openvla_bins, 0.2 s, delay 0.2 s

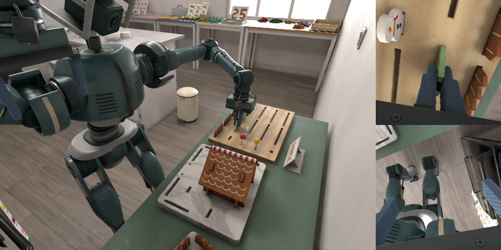R -256 -48 404, 1 83 55, -64 43 -64, 110. L 222 -9 954, 2 84 55, -84 -28 45, 7. Base. Camera 573, -1 -83 -55

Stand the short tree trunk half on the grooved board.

128 128 128 128 128 128 255 128 117 121 128 128 128 0 128 128 128
